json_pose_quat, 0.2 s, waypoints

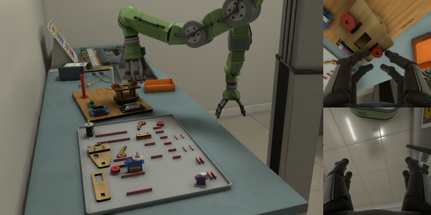R 71 -459 601, 0 0 -100, 99 13 0, 126, tips 18 -74 147, 18 74 147, -18 74 147, -18 -74 147. L 515 -40 928, -10 2 -99, -25 -97 0, 32, tips 19 24 147, 18 -24 147, -18 -16 144, -18 16 144. Base. Camera 314 1283 1314, 8 -93 -36, -100 -7 -3
{"right": {"position": [0.071, -0.459, 0.601], "rotation": [0.001, -0.659, -0.752, -0.001], "gripper": 0.126, "thumb": [0.018, -0.074, 0.147], "index": [0.018, 0.074, 0.147], "middle": [-0.018, 0.074, 0.147], "ring": [-0.018, -0.074, 0.147]}, "left": {"position": [0.515, -0.040, 0.928], "rotation": [0.006, -0.991, 0.125, 0.051], "gripper": 0.032, "thumb": [0.019, 0.024, 0.147], "index": [0.018, -0.024, 0.147], "middle": [-0.018, -0.016, 0.144], "ring": [-0.018, 0.016, 0.144]}, "base": [0.000, 0.000, 0.000]}

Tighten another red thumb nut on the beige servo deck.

{"right": {"position": [0.070, -0.458, 0.601]}, "left": {"position": [0.516, -0.048, 0.928], "rotation": [-0.007, -0.991, -0.127, 0.051], "gripper": 0.034, "thumb": [0.019, 0.025, 0.147], "index": [0.018, -0.026, 0.147], "middle": [-0.018, -0.024, 0.146], "ring": [-0.018, 0.024, 0.146]}}
